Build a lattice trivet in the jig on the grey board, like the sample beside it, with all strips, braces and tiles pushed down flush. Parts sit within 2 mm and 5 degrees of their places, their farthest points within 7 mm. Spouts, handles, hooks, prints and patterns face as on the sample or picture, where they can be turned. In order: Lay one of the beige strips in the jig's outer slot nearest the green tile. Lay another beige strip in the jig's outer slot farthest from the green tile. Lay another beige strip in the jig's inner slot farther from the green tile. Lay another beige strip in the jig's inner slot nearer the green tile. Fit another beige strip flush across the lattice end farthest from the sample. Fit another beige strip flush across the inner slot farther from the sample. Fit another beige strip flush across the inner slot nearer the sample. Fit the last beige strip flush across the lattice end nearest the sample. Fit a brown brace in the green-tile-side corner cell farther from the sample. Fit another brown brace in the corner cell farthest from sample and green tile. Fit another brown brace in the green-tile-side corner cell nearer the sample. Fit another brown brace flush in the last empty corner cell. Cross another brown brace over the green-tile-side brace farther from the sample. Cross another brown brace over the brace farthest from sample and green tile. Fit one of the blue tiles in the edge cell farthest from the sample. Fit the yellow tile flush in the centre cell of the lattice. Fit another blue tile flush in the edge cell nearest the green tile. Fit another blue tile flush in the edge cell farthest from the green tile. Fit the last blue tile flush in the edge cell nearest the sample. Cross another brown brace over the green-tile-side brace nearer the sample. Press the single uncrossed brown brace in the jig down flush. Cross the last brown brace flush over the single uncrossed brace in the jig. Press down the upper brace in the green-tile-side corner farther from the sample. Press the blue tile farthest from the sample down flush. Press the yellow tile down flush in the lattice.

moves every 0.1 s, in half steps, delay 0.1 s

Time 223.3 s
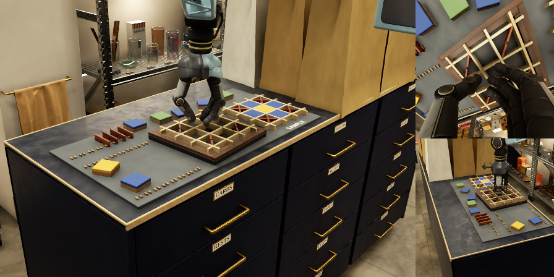C526 R491624548500600500595500532010t500482675i530526678m500515678r470516678e506509443

R376500476502470495500i500496500e504520495
R376500476503470496500i500494500e502518504
R376502478504470495500i500491500e499518512
R376500478504472495500t500504499i500499500m500498499r500498499e497518521
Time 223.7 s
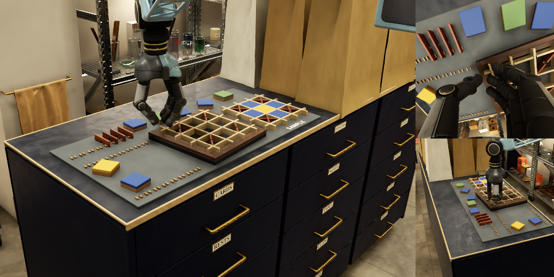C526 R468624544504600501587496549007t500484676i530521678m500514678r470515678e506512443

R376500478504472495500t500510496i500498499m500495498r500494498e498520528
R379500478504472495500t500499500i500496500m500500499r500499500e498524537
R391506479505474497500t500497501m500502501r500501501e497526542
R409514484504476498500r500503501e499526546
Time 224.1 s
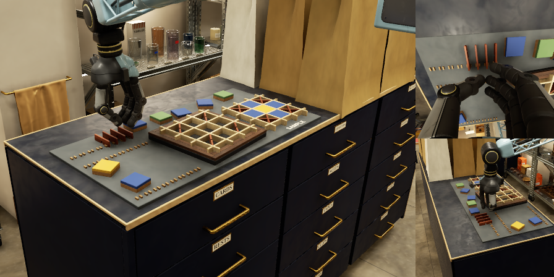C526 R443624539509599506575489565001t500488674i530517678m500512677r470512677e506516449

R438526489503484501500i500498500
R469534496501492502500
R488524499
hold
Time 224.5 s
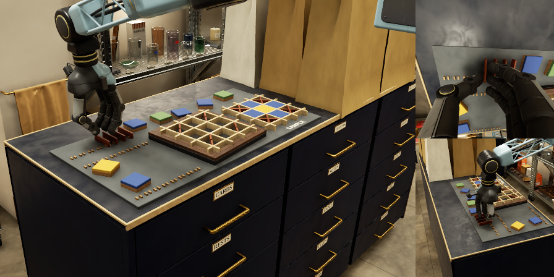C526 R432630537509599509568488572007t500484676i530514678m500514678r470514678e506522458

hold
R503500501
hold
R500500500500498500500
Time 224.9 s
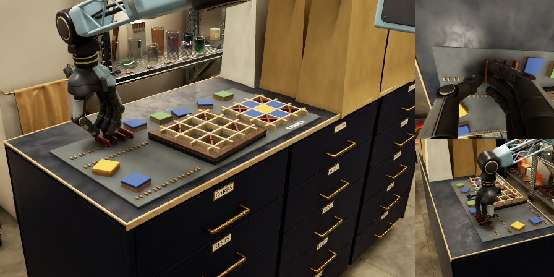C526 R432630537508599508568488572007t500484676i530514678m500514678r470514678e506522457

R501502502
R503506505
R504510507
R504510507
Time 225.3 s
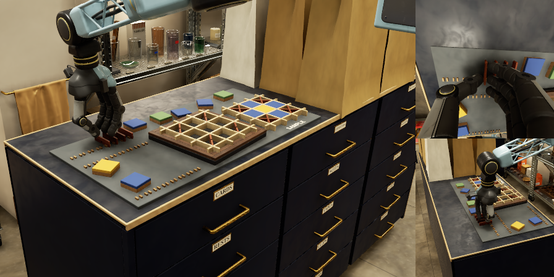C526 R432631538508599509567488573007t500484676i530514678m500514678r470514678e506523458

R503510505
R503510505
R502510504
R501510502
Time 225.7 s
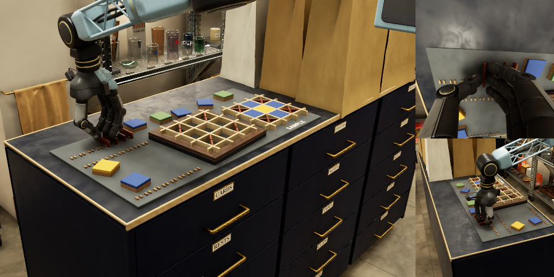C526 R432633539508599509567488573007t500484676i530514678m500514678r470514678e506524459

R499512498
R499512498
R497512499
R498510501
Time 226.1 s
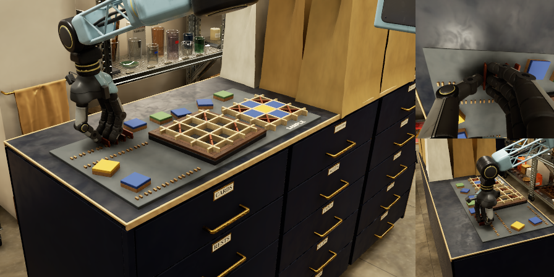C526 R432635539508599509567488573007t500484676i530514678m500514678r470514678e506525460

R500512500
hold
hold
R502504499
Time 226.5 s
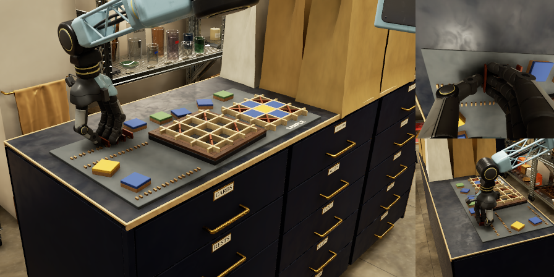C526 R432637539508599509567488573006t500485676i530514678m500514678r470514678e507526461

Rt500499500
R502500499
R502498499t500498500m500500499
R502496499t500498501
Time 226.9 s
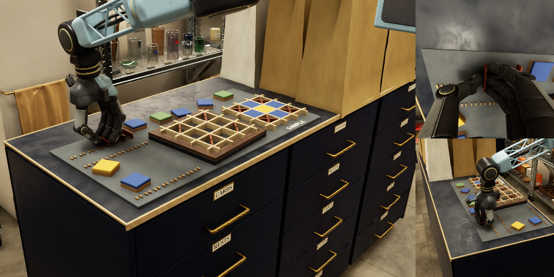C526 R432636539508599509567488573007t500484675i530514678m500514678r470514678e507526461

Rt500499500
hold
Rm500500501
Rt500501500i500499500r500498500
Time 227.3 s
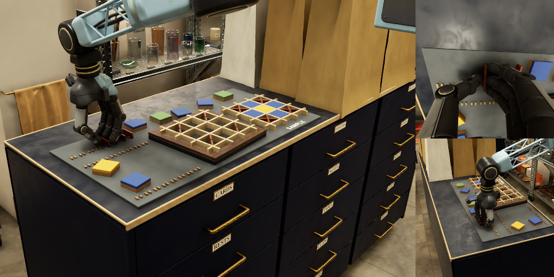C526 R432636538508599509567488573008t500483676i530514678m500514678r470514678e507525460

Rt500504500i500496500m500496500r500495500
Rm500495500
Rt500504500i500495500m500495500r500495500
Rt500501500i500499500m500499500r500499500
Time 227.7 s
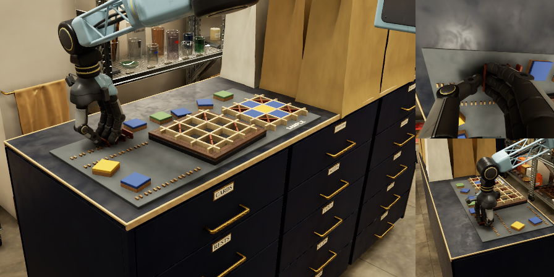C526 R432636538508599509567488573002t500485676i530511678m500511679r470510679e507525460

Rt500508496i500497498m500497498r500496498
Rt500516492i500493496m500493496r500492496
Rt500521489i500489495m500489495r500488495
Rt500520490
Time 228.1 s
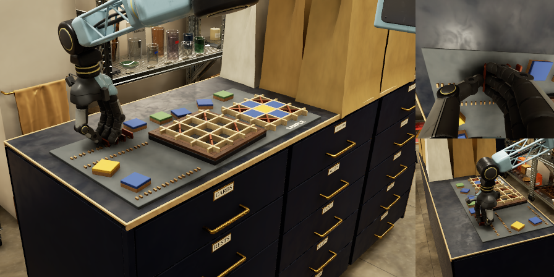C526 R432636538508599509567488573000t500487675i530511677m500510678r470510678e507525460

hold
R500498500
R500484500r500488495e499500494
R503468501
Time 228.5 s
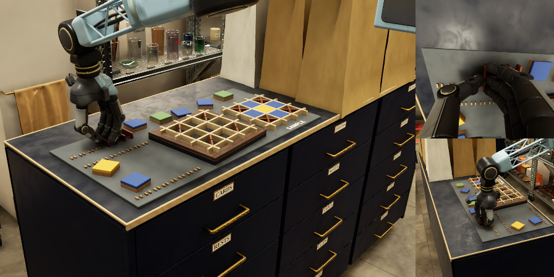C526 R432635539508599509567488573000t500488675i530511677m500510678r470510678e507525460

R518452504500494500500
R538444508499484498500
R567456513496470497500e499464449
R590474519495458496500e501472450
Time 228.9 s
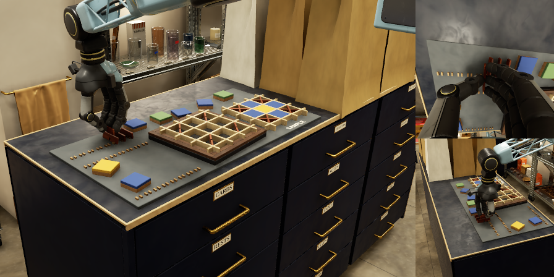C526 R439625540507599508559489580000t500488675i530511677m500510678r470509678e506518452

R607492522495450494500e502480459
R610496523494448492500e504486464
R616500524495446491500e503490471
R616502524495446491500e505498475
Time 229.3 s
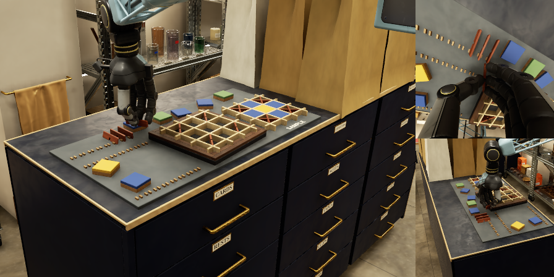C526 R459624544508599507531491595000t500488675i530511677m500510678r470509678e506515445

R607500522495448491500e505500479
R595500519497454490500
R573506515498466492500
R550512510499478494500
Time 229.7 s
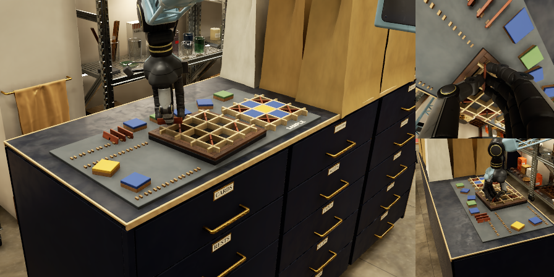C526 R480624548510599508496492600000t500488675i530511677m500510678r470509678e507514440

R526510507500488496500
hold
hold
R500500500500500500500
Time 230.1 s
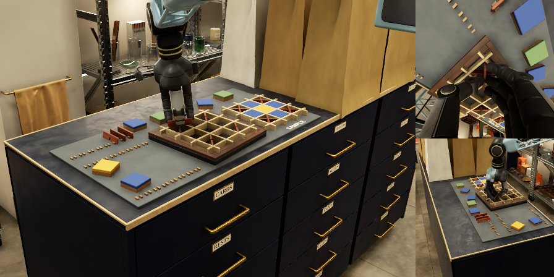C526 R484626549512599509488493599000t500488675i530511677m500510678r470509678e508514440

R501502502497500499500
R504504503495498498500
R501508502495498498500
R500510500e499508507
